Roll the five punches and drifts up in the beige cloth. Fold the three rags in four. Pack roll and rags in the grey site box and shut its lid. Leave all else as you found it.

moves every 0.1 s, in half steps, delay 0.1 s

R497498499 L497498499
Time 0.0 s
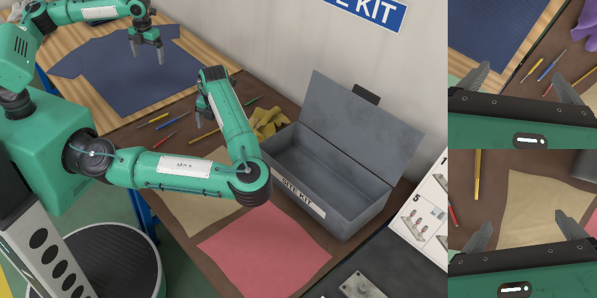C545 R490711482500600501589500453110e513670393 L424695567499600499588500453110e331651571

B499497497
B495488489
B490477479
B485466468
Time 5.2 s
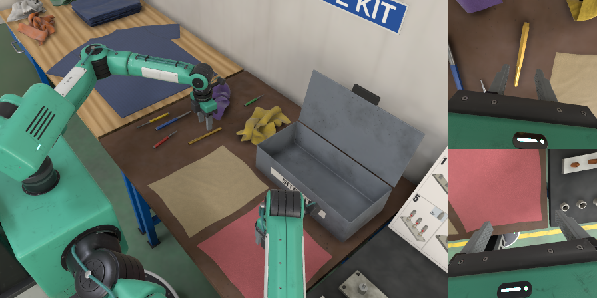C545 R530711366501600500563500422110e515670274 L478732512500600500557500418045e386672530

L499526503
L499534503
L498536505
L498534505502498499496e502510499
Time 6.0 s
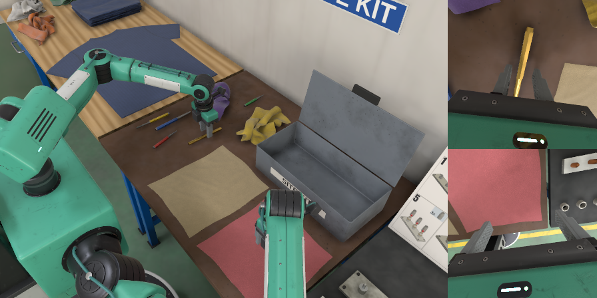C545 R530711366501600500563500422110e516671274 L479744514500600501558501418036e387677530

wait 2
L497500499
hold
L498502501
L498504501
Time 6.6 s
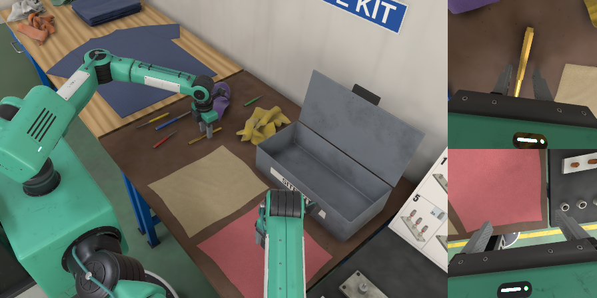C545 R530711366501600500563500422110e516671274 L479745514500600501558501418036e387677530

L498504501
L497504499
L497506499
L498506501
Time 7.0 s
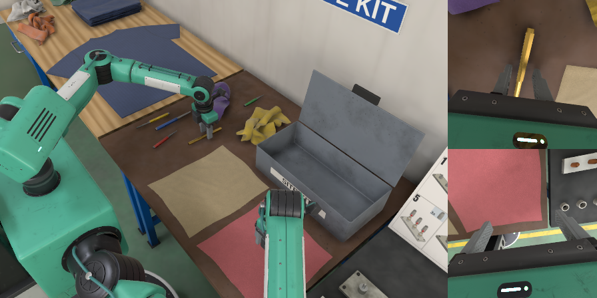C545 R530711366501600500563500422110e516671274 L479746514500600501558501418036e387678530

L498506501
L497506499
L497506499
L498504501
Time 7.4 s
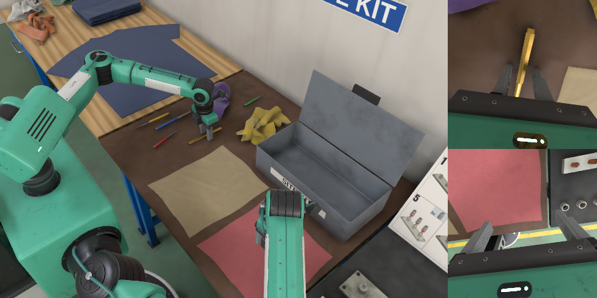C545 R530711366501600500563500422110e516671274 L479748514500600501558501419036e387678530

L498504501
hold
L497498499
hold
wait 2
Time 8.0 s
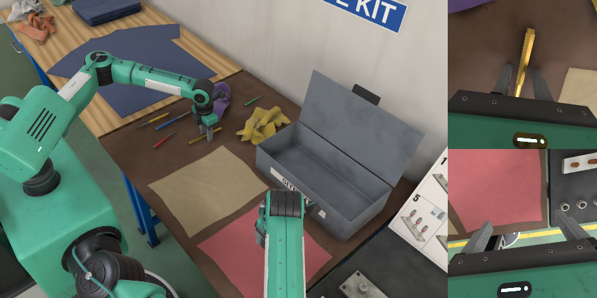C545 R530711366501600500563500422110e516671274 L479749514500600501558501418036e387679530

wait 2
L498498501499500498491
L498498501497500499474
hold
L498496501500500500493
L498496501500500500493
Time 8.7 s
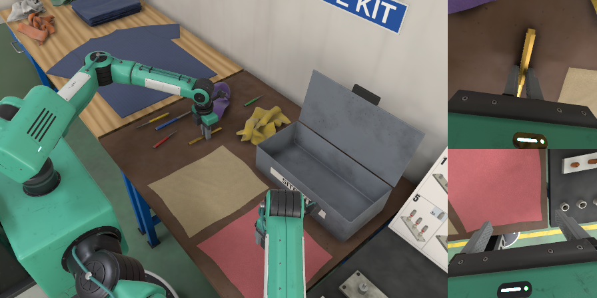C545 R530711366501600500563500422110e516671274 L479749514500600500558499419014e387679530

L497496499500500500493
hold
hold
hold
L497476499500502500500
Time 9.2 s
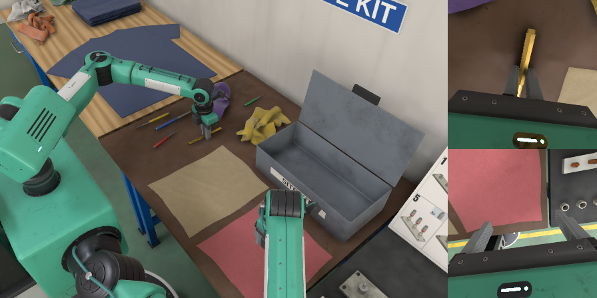C545 R530711366501600500563500422110e516671274 L479748514500600500558500419013e387679530

L496454495500506500500
L496448491500508500500
L497454488500510500500
L498472484500512500500
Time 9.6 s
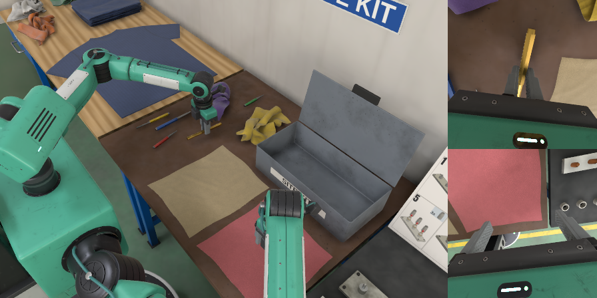C545 R530711366501600500563500422110e516671274 L478740512500600500554500416013e387676530

L496490480500514500500
L494498474500518500500
L494498468500522500500
L494498462500526500500e507494497
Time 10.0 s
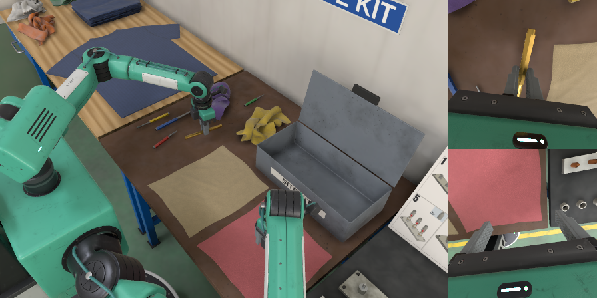C545 R530711366501600500563500422110e516671274 L478738507500600500543500410013e387675530

L494498457500528500500
L494498451500530500500
L492498447500530500500
L491500444500532500500
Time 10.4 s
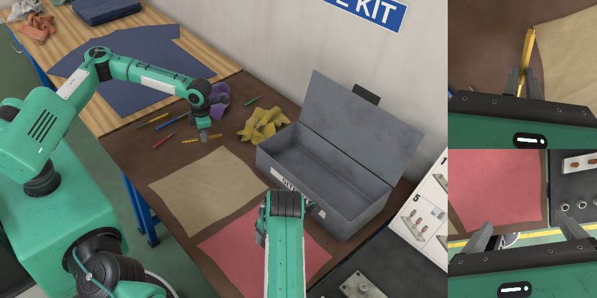C545 R530711366501600500563500422110e516672274 L477738496500600500519500402013e389674529

L491500439498536501500
L490498437498536501500
L490498437500536500500
L490500435499538498500e526496490
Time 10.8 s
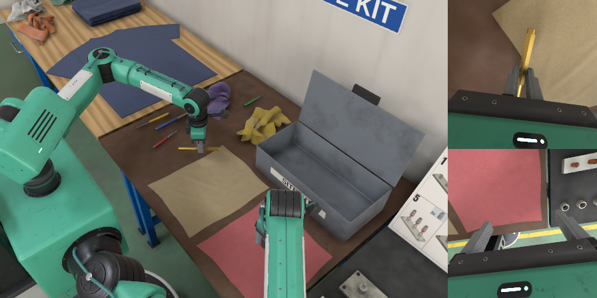C545 R530711366501600500563500422110e516672274 L475738482500600500491499400013e394675528

L490500435499536498500
L490498435500536500500
L490498437500536500500
L491498439500536500500
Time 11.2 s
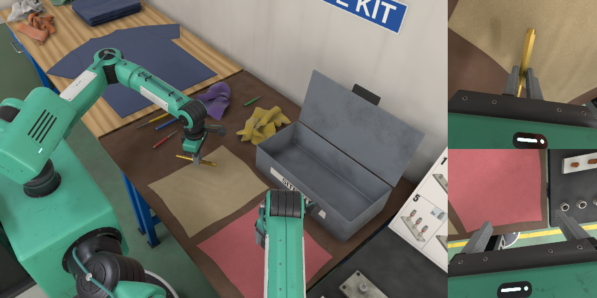C545 R530711366501600500563500422110e516672274 L473738469500600500467500406013e398674526

L489500440500534500500
L489500440500534500500
L491498445500532500500
L491498450500528500500
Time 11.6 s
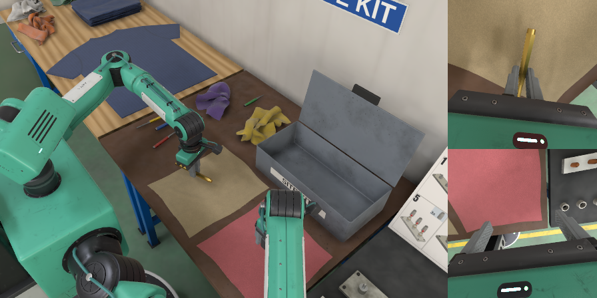C545 R530711366501600500563500422110e516672275 L471739456500600500443500418013e405674523

L492500452500526500500
L491500456500524500500e528496485
L492498464500520500500e523492487
L493498471499518498500
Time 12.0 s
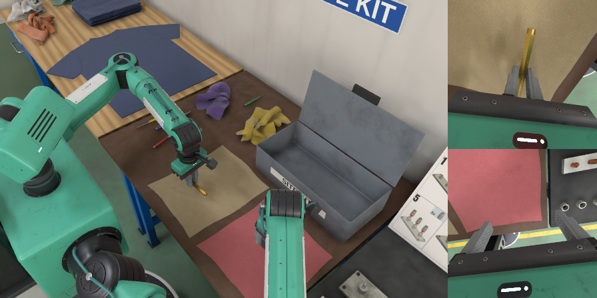C545 R530711366501600500563500422110e516672275 L470739446500600500428500431013e412674519

L494498474500514500500
L495496483500508500500
L496498491500506500500
hold
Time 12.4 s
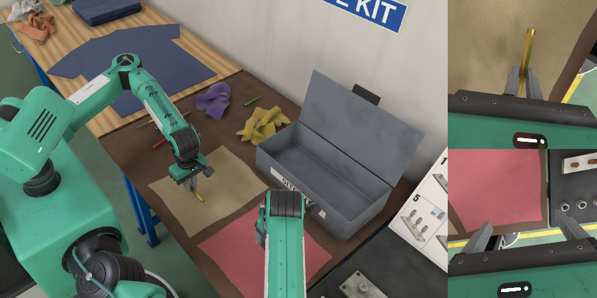C545 R530711366501600500563500422110e516672275 L469739441500600500421500438013e416674517

L497498499
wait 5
L496498501
hold
hold
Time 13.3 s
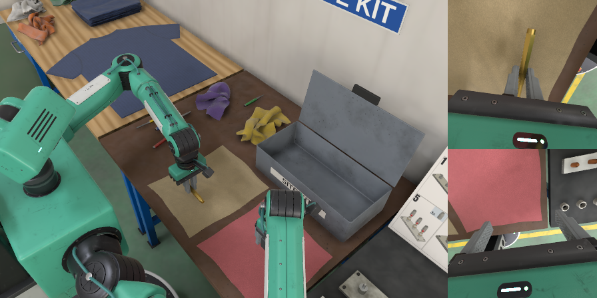C545 R530711366501600500563500422110e516672275 L469739441500600500421500438013e416674517

hold
L497504499
L497512499
L497520499
L497524499
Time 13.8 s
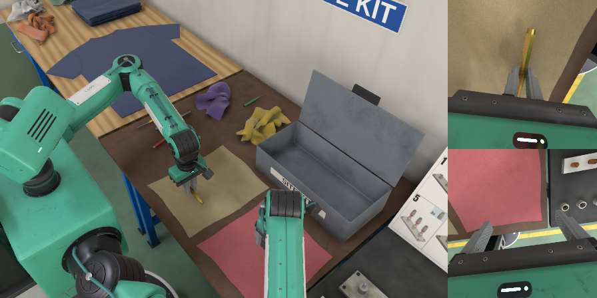C545 R530711366501600500563500422110e516672275 L469741441500600500421500438013e416675517

L497520499
L497514499
L497508499
hold
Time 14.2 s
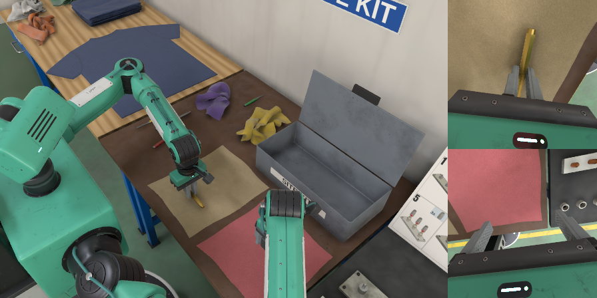C545 R530711366501600500563500422110e516672275 L469746440500600500421500438013e416678517

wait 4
L498500501
L498502501
L497504499
L497504499
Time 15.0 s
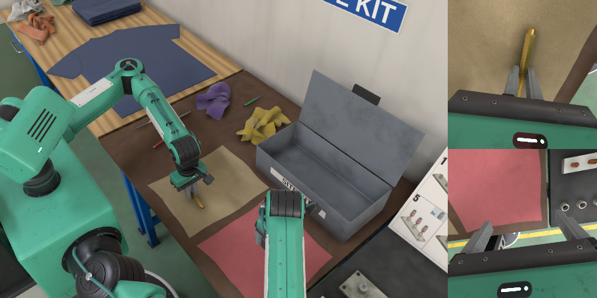C545 R530711366501600500563500422110e516672275 L469746440500600500421500438013e416678517

L498504501
L498504501
L498504501
hold
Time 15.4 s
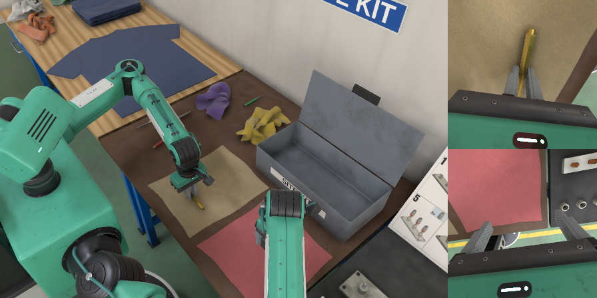C545 R530711366501600500563500422110e516672275 L469748440500600500421500438013e417679516

hold
hold
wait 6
L496498501500500500510
L496498501500500500505
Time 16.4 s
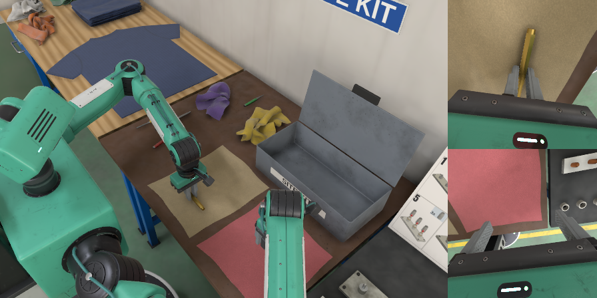C545 R530711366501600500563500422110e516672275 L469748440500600500421500438023e416679517

L497498499
L497498499500500500505
hold
hold
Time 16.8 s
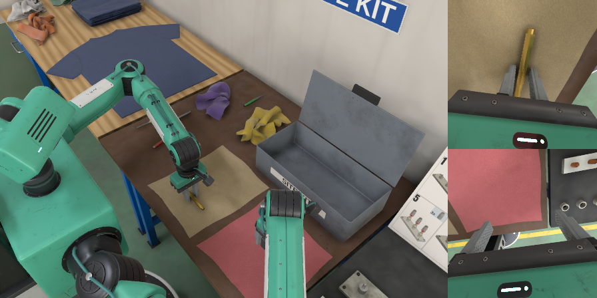C545 R530711366501600500563500422110e516672275 L469748440500600500421499438024e416679517

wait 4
L498480501
L496458501500498500500
L495452504500496500500
L494456507500494500500
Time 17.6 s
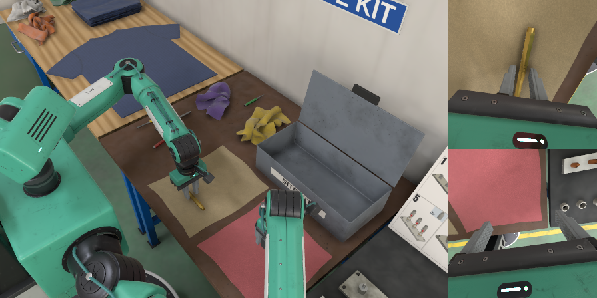C545 R530711366501600500563500422110e516672275 L468742441500600500422499437024e415676517

L494472511500492500500
L491488516500488500500
L491494525500486500500
L487496533500482500503
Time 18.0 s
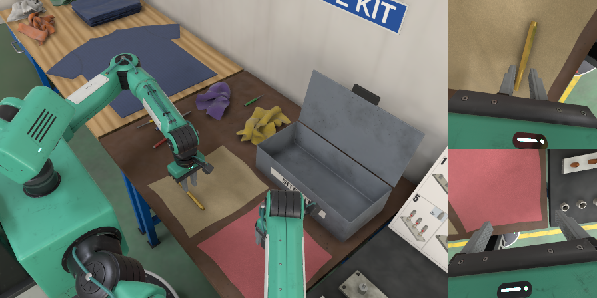C545 R530711366501600500563500422110e516672275 L468737443499600500426499433024e413674518

L483496539500478500500
L482496546499476498500
L482496552499474498500e449492524
L480496559500472500500e447492523
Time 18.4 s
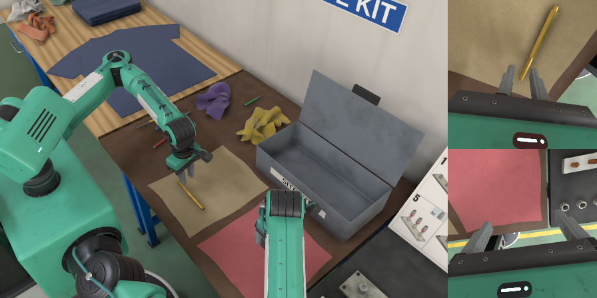C545 R530711366501600500563500422110e516672275 L465737451500600499438499422027e405674523

L478496565500470500500
L475498568500466500503
L474496570502466499500
L475496572503466501505
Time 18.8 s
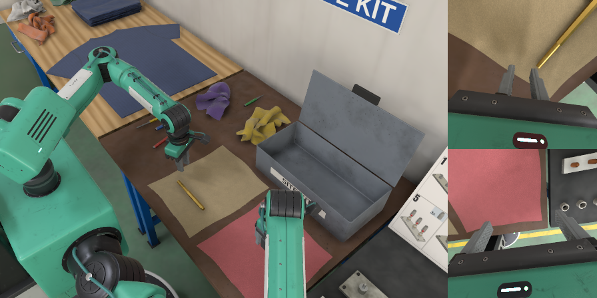C545 R530711366501600500563500422110e516672274 L461736466500600499458499409027e392673529

L474498577500464500500
L474498577500462500506
L473496579500462500500e437498510
L472496577500464500500e440494506
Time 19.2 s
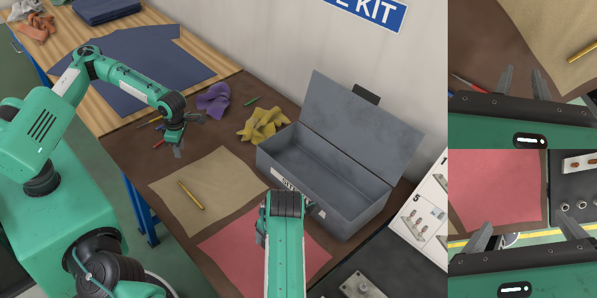C545 R530711366501600500563500422110e516672274 L456736483500600500485500401033e377674533

L474498577500464500500
L474498577500464500503
L474498575502464499500
L475498572502466499500
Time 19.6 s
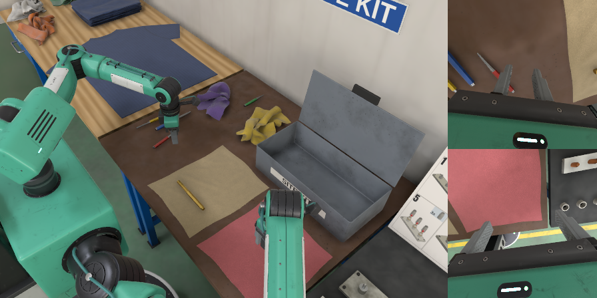C545 R530711366501600500563500422110e516672274 L451736500500600499513499401036e363674534

L478498569500468500500
L479498562500470500503
L480498559502472499500e471494498
L480496557502474499500
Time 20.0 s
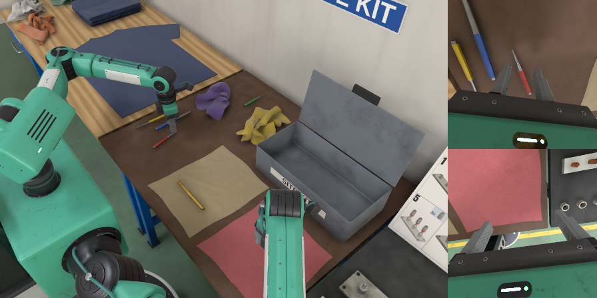C545 R529711366501600500563500422110e516672275 L446736515500600500537500407039e354676534

L482496548500478500500
L485500543500480500500
L488500535500484500500
L489498528500486500500
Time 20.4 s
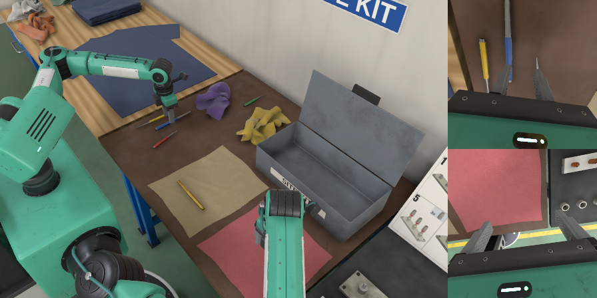C545 R529711366501600500563500422110e516672274 L442735527500600500553500415039e349675534

L493496520500490500500
L494498511502494499500
hold
L498498501
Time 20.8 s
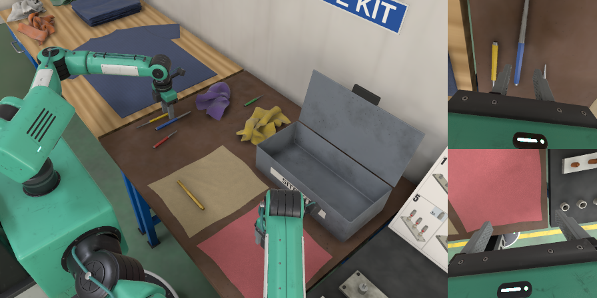C545 R529711366501600500563500422110e516672274 L441735532500600500560500420039e347676533

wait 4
L499498498
hold
L499498498
hold
hold
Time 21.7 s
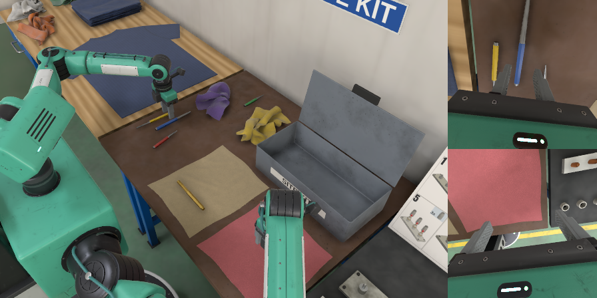C545 R529711366501600500563500422110e516672274 L441735532500600501560500420039e347676533

L497506499
L498516501500498500500
L500528504
L500534506498498501496
L500538506498496501500
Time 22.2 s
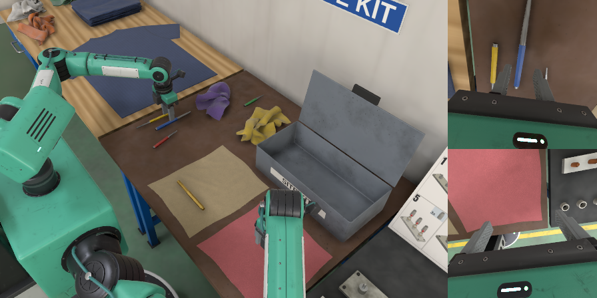C545 R529711366501600500563500422110e516672274 L441739532500600500561500421039e348677534

L500536506500496500500
L500528504
L499518503500498500500
L498508501
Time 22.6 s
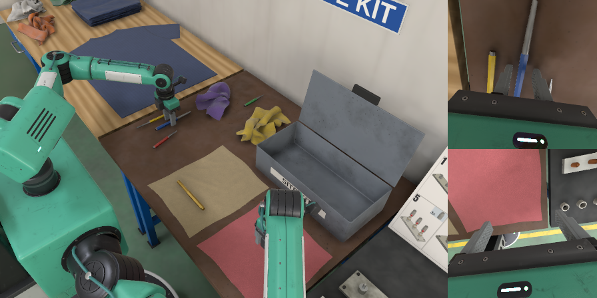C545 R530711366501600500563500422110e516672274 L442747534500600500563500422035e349680534

hold
hold
L499498498502500499491
hold
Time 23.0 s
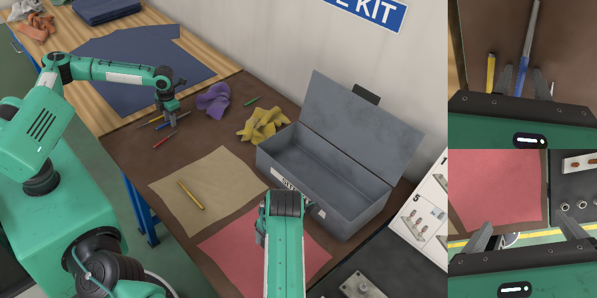C545 R529711366501600500563500422110e516672274 L441748534500600500563500422035e349680534

hold
hold
L497498499500500500484
hold
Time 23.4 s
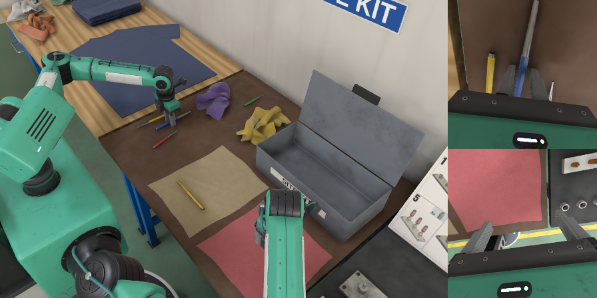C545 R529711366501600500563500422110e516672274 L442748534500600500563500422016e349680534

L498498501500500500495
hold
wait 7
Re502498506 L500478496500502500500e503486501
L501458491500504500500
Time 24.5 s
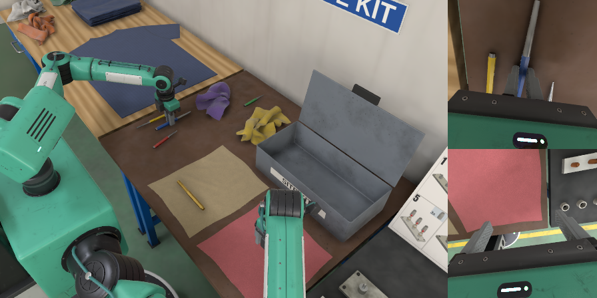C545 R529711366501600500563500422110e516672274 L441748534500600500563500422013e349680534

L501450487500506500500
L502452482500508500500
L505470479500512500500
L508490476500514500500
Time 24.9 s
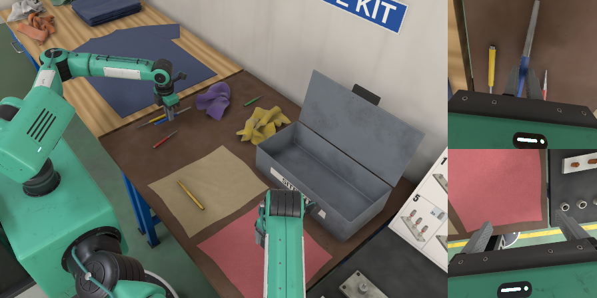C545 R529711366501600500563500422110e516671274 L442739532500600500560500420013e349677534

L509498468500516500500
L511498461500518500500
L512498454500522500500
L513498450498526501500
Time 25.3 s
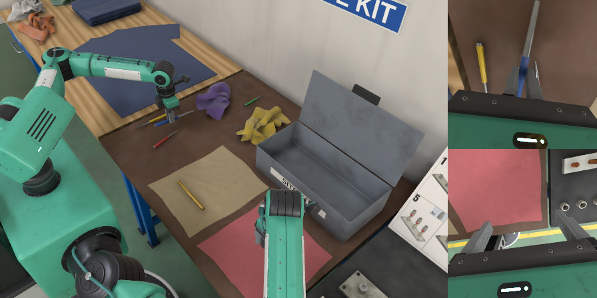C545 R530711366501600500563500422110e516671274 L444738525500600500549501413013e352676534

L515498447498528501500e529492502
L517498440500530500500
L517496435500532500500
L519498432499534498500
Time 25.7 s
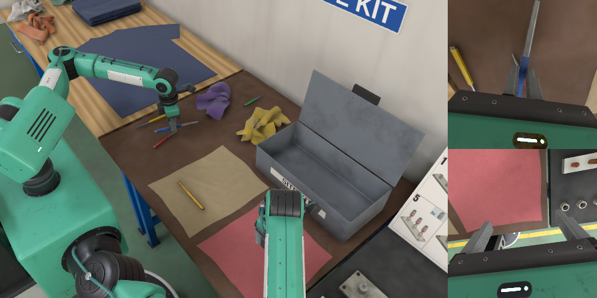C545 R530711366501600500563500422110e516672274 L448738513499600500529500404013e357675534

L520498430499536498500
L520498430500536500500
L519498428500536500500e554496496
L520498425500538500500e556494495
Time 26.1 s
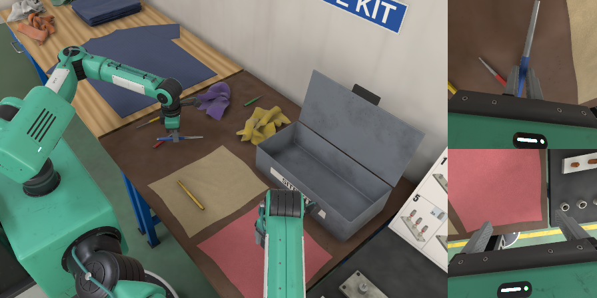C545 R529711366501600500563500422110e516671274 L452738497500600500502500400013e367675534

L521498427500538500500e563492490
L520498425498538501500
L520498430498536501500
L520498430500534500500
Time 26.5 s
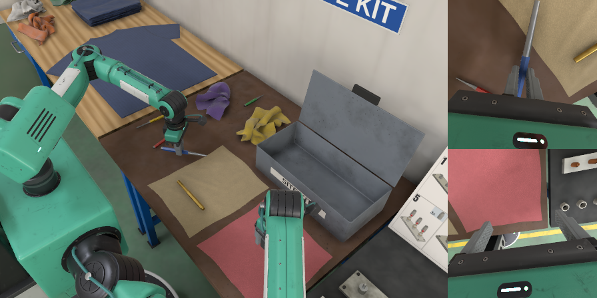C545 R530711366501600500563500422110e516672274 L457738481499600500473500404013e380674532

L519498432500534500500
L519498434500534500500
L519498439499532498500
L518498441499530498500
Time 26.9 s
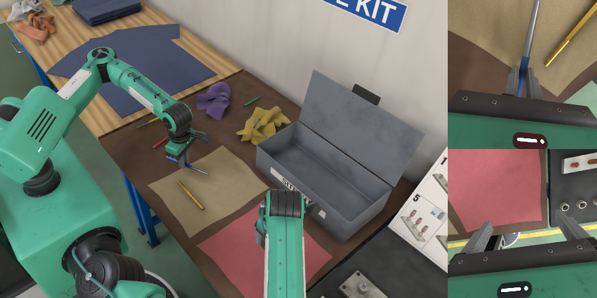C545 R530711366501600500563500422110e516671274 L462738466499600500449499414013e393674528

L515498447500526500500e551492478
L513496452500524500500
L512496459500520500500
L510498466500518500500
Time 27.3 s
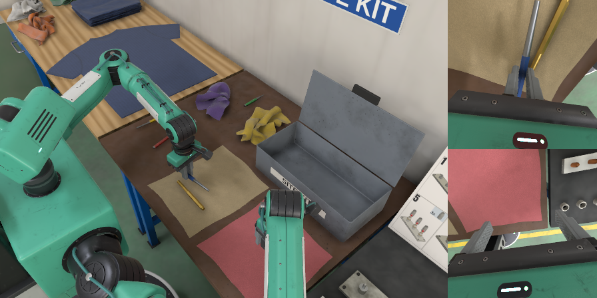C545 R530711366501600500563500422110e516672274 L466738453499600500431499427013e405673523

L509498475499514498500
L507500480499510498500
L505510485500508500500
L504518488500506500500
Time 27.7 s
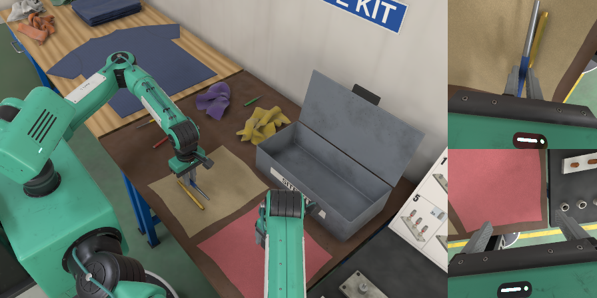C545 R530711366501600500563500422110e516672275 L468738446499600500423500436013e412674519

L503522492500504500500
L502520495
L501510497500502500500
L497500499
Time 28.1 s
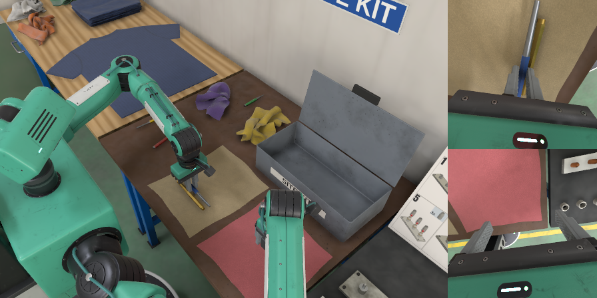C545 R530711366501600500563500422110e516672275 L469743445499600500422499438013e413677518

hold
L498498501
hold
L498500501
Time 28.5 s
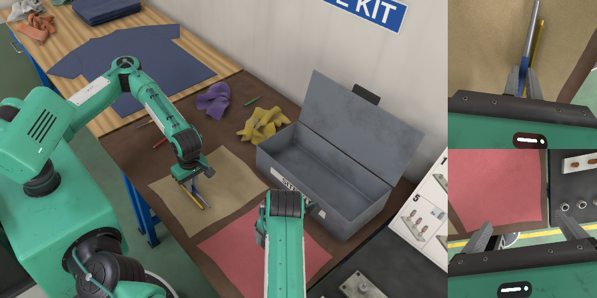C545 R530711366501600500563500422110e516672275 L469743445499600500421499438013e414677518

L496502501499500498500
L496504501
L496504501
L498504501
